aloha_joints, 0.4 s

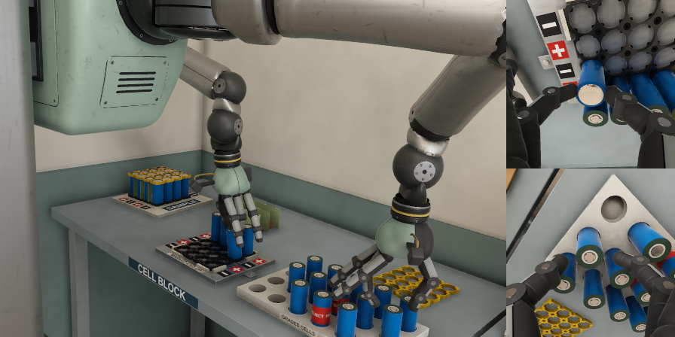R joints 90 69 -120 112 -61 -9 1, 399 -374 92, -2 3 -100, -64 76 4, 46, tips 0 -33 145, 23 103 129, 0 31 147, -23 103 129. L joints 81 22 -109 105 -65 -19 62, 445 46 88, 9 -8 -99, 34 94 -4, 25, tips 0 23 144, 23 -79 145, 0 -20 146, -23 -79 145. Torso joints 892. Base. Camera -371 -715 511, 73 64 -25, 67 -74 5
[1.411, 0.376, -1.901, 1.840, -1.139, -0.327, 1.080, 0.20, 0.000, 0.023, 0.144, 0.023, -0.079, 0.145, 0.000, -0.020, 0.146, -0.023, -0.079, 0.145, 1.566, 1.197, -2.101, 1.959, -1.066, -0.161, 0.012, 0.37, 0.000, -0.033, 0.145, 0.023, 0.103, 0.129, 0.000, 0.031, 0.147, -0.023, 0.103, 0.129, 0.892, 0.000, 0.000, 0.000]

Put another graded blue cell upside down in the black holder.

[1.414, 0.341, -1.890, 1.766, -1.172, -0.242, 1.058, 0.08, 0.000, -0.001, 0.133, 0.023, -0.079, 0.145, 0.000, 0.018, 0.126, -0.023, -0.079, 0.145, 1.567, 1.198, -2.101, 1.963, -1.067, -0.163, 0.015, 0.37, 0.000, -0.033, 0.145, 0.023, 0.103, 0.129, 0.000, 0.032, 0.147, -0.023, 0.103, 0.129, 0.892, 0.000, 0.000, 0.000]
